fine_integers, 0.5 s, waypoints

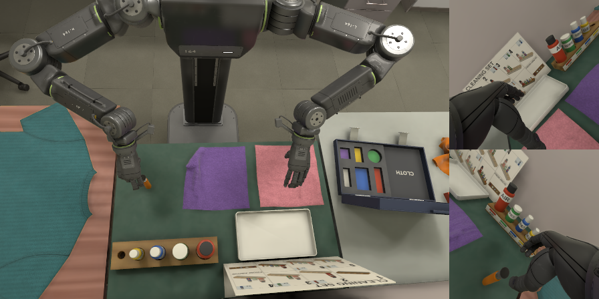R 469 -230 959, 1 0 -100, 99 12 1, 47, tips 13 10 104, 20 69 106, 5 69 105, -8 34 55, -18 33 49. L 475 237 991, 10 -1 -100, -98 14 -10, 81, tips 13 10 103, 18 -89 104, 3 -90 105, -11 -90 102, -24 -88 86. Base. Camera 718 -54 1814, -36 11 -93, 5 99 9
46908,-22998,95855,20752,23492,38,4663,1269,974,10437,1970,6907,10573,496,6887,10539,-843,3358,5535,-1779,3314,4926,47455,23689,99132,-20115,23252,-1101,8060,1267,1034,10330,1773,-8904,10425,334,-8954,10525,-1053,-9010,10210,-2366,-8790,8573,0,0,0

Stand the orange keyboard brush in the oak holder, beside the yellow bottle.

45909,-22944,93655,20769,23598,-89,4692,1301,896,10441,2062,6907,10559,588,6895,10534,-847,3327,5483,-1788,3312,4997,47583,23715,99062,-20168,23225,-1079,8060,1267,1034,10330,1773,-8904,10425,334,-8954,10525,-1053,-9010,10210,-2366,-8790,8573,17,-3,0
